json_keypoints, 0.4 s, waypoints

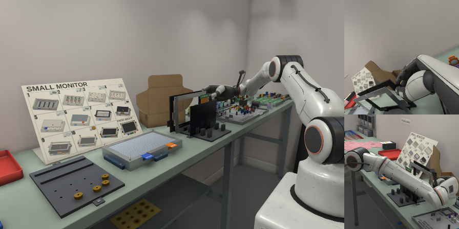R 686 -311 144, 14 95 -27, 99 -14 5, 5, tips 21 52 176, 33 79 178, 9 78 178, -14 57 94, -30 55 84. Base. Camera 34 639 339, 66 -70 -25, -73 -68 -2
{"arm": {"points": [668.6, -425.2, 175.5, 673.4, -309.1, 143.0, 697.9, -312.5, 144.1], "thumb": [21.3, 52.4, 176.3], "index": [33.3, 79.1, 178.0], "middle": [9.0, 77.7, 177.9], "ring": [-14.4, 57.1, 93.6], "little": [-30.3, 55.1, 84.4]}, "base": [0.0, 0.0, 0.000]}

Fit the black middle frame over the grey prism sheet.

{"arm": {"points": [669.7, -424.6, 176.2, 676.5, -309.2, 142.7, 696.3, -311.8, 143.4], "thumb": [22.3, 64.7, 172.6], "index": [32.5, 71.4, 176.2], "middle": [8.1, 70.7, 175.5], "ring": [-14.5, 58.1, 92.7], "little": [-30.3, 56.1, 83.4]}}
